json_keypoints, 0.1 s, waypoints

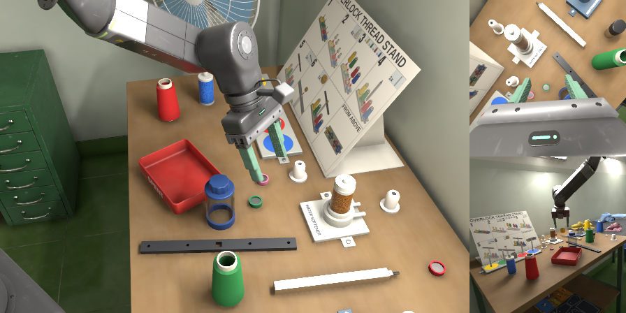R 564 -234 151, 2 -39 -92, -100 -5 0, 70. Base. Camera 75 -550 703, 57 46 -68, 63 -78 -1
{"arm": {"points": [562.1, -186.4, 261.6, 608.9, -231.5, 151.1, 519.0, -235.6, 151.4]}, "base": [0.0, 0.0, 0.000]}

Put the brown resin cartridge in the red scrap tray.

{"arm": {"points": [602.3, -197.1, 241.7, 651.3, -274.2, 151.7, 561.4, -278.2, 151.2]}, "base": [-0.3, 0.1, 0.000]}
